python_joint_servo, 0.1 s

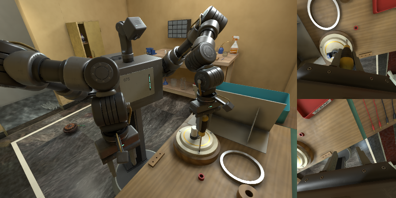R joints 133 34 -122 110 -72 30 -19, 491 -271 248, 0 0 -100, 0 -100 0, 56. L joints 134 5 -127 99 -51 38 -9, 510 79 236, 0 0 -100, -21 -98 0, 29. Torso joints 690. Base. Camera 787 -345 634, -75 46 -48, 56 83 -7
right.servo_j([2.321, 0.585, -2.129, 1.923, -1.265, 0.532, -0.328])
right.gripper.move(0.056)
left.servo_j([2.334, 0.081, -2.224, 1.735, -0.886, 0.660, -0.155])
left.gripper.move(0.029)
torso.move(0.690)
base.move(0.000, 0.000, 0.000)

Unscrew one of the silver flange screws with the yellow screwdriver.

right.servo_j([2.320, 0.585, -2.129, 1.923, -1.264, 0.530, -0.328])
left.servo_j([2.347, 0.072, -2.253, 1.737, -0.848, 0.667, -0.715])
left.gripper.move(0.000)
